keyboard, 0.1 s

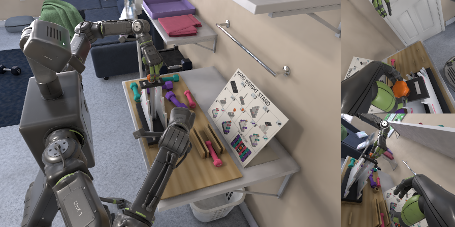R 23 594 612, 8 88 46, 15 -47 87, 35, tips 15 22 124, 24 72 125, 6 72 125, -10 40 66, -21 39 60. L -95 640 998, -1 100 0, -52 0 86, 33, tips 16 -23 124, 25 -71 125, 6 -72 125, -10 -43 56, -22 -42 51. Base. Camera 953, 0 66 75, 100 1 0

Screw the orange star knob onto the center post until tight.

L> e12 x15
